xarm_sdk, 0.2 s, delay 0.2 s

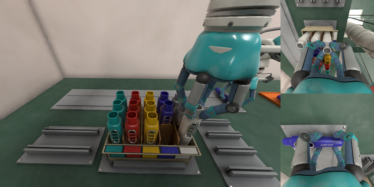R 529 -419 25, -1 1 -100, -69 72 1, 43, tips 0 -27 124, 29 0 123, 0 29 124, -30 0 124. L 308 -105 175, 1 0 -100, -72 -70 -1, 16, tips 0 15 123, 15 0 123, 0 -15 123, -14 0 123. Base. Head 0 34. Camera 166 0 305, 83 0 -56, 0 -100 0
right.set_servo_cartesian([529.4, -419.4, 25.0, 179.3, -0.2, -136.2])
right.set_gripper_position(291)
right.move_thumb(0.0, -27.1, 123.6)
right.move_index(28.6, 0.0, 123.5)
right.move_middle(0.0, 29.4, 123.6)
right.move_ring(-30.0, 0.0, 123.6)
left.set_servo_cartesian([307.7, -104.8, 175.1, -179.5, -0.1, -45.9])
left.set_gripper_position(109)
left.move_thumb(0.0, 15.0, 123.0)
left.move_index(15.3, 0.0, 122.9)
left.move_middle(0.0, -14.6, 122.7)
left.move_ring(-14.4, 0.0, 123.1)
base.move(0.0, 0.0, 0.0)
head.move(0.1, 33.8)

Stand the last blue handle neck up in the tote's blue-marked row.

right.set_servo_cartesian([529.2, -418.6, 21.6, 179.5, -0.1, -136.2])
right.set_gripper_position(252)
right.move_thumb(0.0, -22.7, 122.6)
right.move_index(19.7, 0.0, 122.1)
right.move_middle(0.0, 23.7, 122.3)
right.move_ring(-25.4, 0.0, 122.0)
left.set_servo_cartesian([307.0, -104.0, 149.4, -179.5, -0.1, -46.0])
left.set_gripper_position(9)
left.move_thumb(0.0, 2.9, 116.9)
left.move_index(-1.7, -3.0, 113.9)
left.move_middle(0.0, 1.6, 113.7)
left.move_ring(2.6, -3.0, 114.1)
